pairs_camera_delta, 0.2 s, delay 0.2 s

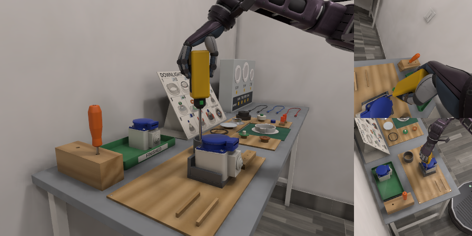R 52 -104 520, 5 97 25, -100 4 1, 38, tips 13 14 104, 17 63 105, 3 65 105, -11 65 103, -23 60 92. Base. Camera 283, 0 -97 -23

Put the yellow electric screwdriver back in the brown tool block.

position x=-47 y=-26 z=+10 rotation rx=+1.8 ry=+10.3 rz=+6.0 grip=-15 thumb thumb_x=-1 thumb_y=+21 thumb_z=-5 index index_x=+1 index_y=-10 index_z=-1 middle middle_x=+0 middle_y=-8 middle_z=-1 ring ring_x=+0 ring_y=-4 ring_z=-1 little little_x=+0 little_y=+0 little_z=+0 | base forward=+0 left=+0 turn_left=+0.0
